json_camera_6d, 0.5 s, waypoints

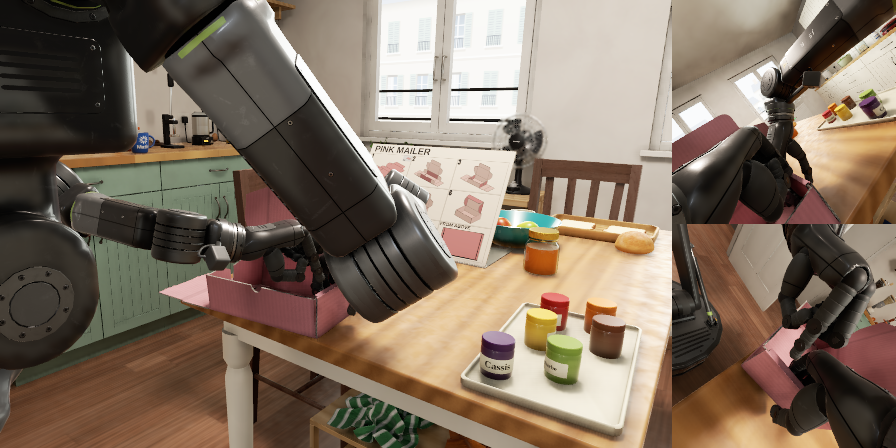R 7 141 832, 7 93 37, -92 -7 37, 25, tips 15 27 124, 21 67 125, 4 67 125, -13 68 121, -27 70 109. L -31 83 779, 57 69 44, -70 69 -17, 0, tips 21 -44 80, 17 -48 125, 6 -44 74, -10 -40 67, -22 -39 59. Base. Camera 353, 1 -97 -22
{"right": {"position": [0.007, 0.141, 0.832], "rotation": [-0.374, 0.369, -0.851, -0.924, -0.074, 0.374], "gripper": 0.025, "thumb": [0.015, 0.027, 0.124], "index": [0.021, 0.067, 0.125], "middle": [0.004, 0.067, 0.125], "ring": [-0.013, 0.068, 0.121], "little": [-0.027, 0.070, 0.109]}, "left": {"position": [-0.031, 0.083, 0.779], "rotation": [0.426, 0.211, -0.880, -0.702, 0.690, -0.175], "gripper": 0.000, "thumb": [0.021, -0.044, 0.080], "index": [0.017, -0.048, 0.125], "middle": [0.006, -0.044, 0.074], "ring": [-0.010, -0.040, 0.067], "little": [-0.022, -0.039, 0.059]}, "base": [0.000, 0.000, 0.000]}

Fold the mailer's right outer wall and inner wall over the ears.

{"right": {"position": [0.005, 0.134, 0.832], "rotation": [-0.374, 0.368, -0.851, -0.924, -0.074, 0.374], "gripper": 0.071, "thumb": [0.015, 0.003, 0.124], "index": [0.021, 0.091, 0.126], "middle": [0.004, 0.091, 0.125], "ring": [-0.013, 0.091, 0.122], "little": [-0.027, 0.093, 0.108]}, "left": {"position": [-0.031, 0.083, 0.779], "rotation": [0.426, 0.210, -0.880, -0.702, 0.690, -0.175], "gripper": 0.000, "thumb": [0.022, -0.044, 0.081], "index": [0.017, -0.048, 0.125], "middle": [0.006, -0.044, 0.074], "ring": [-0.010, -0.040, 0.067], "little": [-0.022, -0.039, 0.059]}, "base": [0.000, 0.000, 0.000]}
